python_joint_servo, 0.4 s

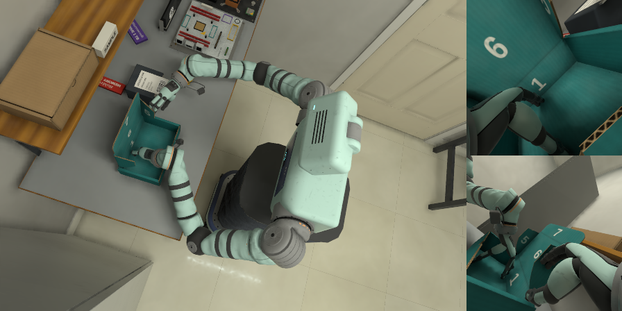R joints 41 38 -21 91 116 -52 -39, 566 -93 950, 27 61 -74, 30 68 67, 49, tips 13 8 104, 18 70 105, 3 70 105. L joints 46 19 -37 96 41 -101 84, 551 54 833, 4 -6 -100, -100 -2 -4, 81, tips 12 11 103, 18 -89 104, 3 -91 105. Torso joints 227. Base. Camera 344 332 1961, -8 -33 -94, -94 -30 19
right.servo_j([0.713, 0.671, -0.373, 1.588, 2.027, -0.909, -0.681])
right.gripper.move(0.049)
right.move_thumb(0.013, 0.008, 0.104)
right.move_index(0.018, 0.070, 0.105)
right.move_middle(0.003, 0.070, 0.105)
left.servo_j([0.795, 0.332, -0.640, 1.680, 0.721, -1.765, 1.463])
left.gripper.move(0.081)
left.move_thumb(0.012, 0.011, 0.103)
left.move_index(0.018, -0.089, 0.104)
left.move_middle(0.003, -0.091, 0.105)
torso.move(0.227)
base.move(0.000, 0.000, 0.000)

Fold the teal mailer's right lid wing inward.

right.servo_j([0.768, 0.616, -0.420, 1.550, 1.922, -0.836, -0.637])
right.gripper.move(0.051)
right.move_index(0.018, 0.071, 0.105)
right.move_middle(0.003, 0.071, 0.105)
left.servo_j([0.793, 0.332, -0.643, 1.656, 0.729, -1.744, 1.451])
left.gripper.move(0.073)
left.move_thumb(0.014, 0.009, 0.104)
left.move_index(0.018, -0.089, 0.105)
left.move_middle(0.003, -0.086, 0.107)
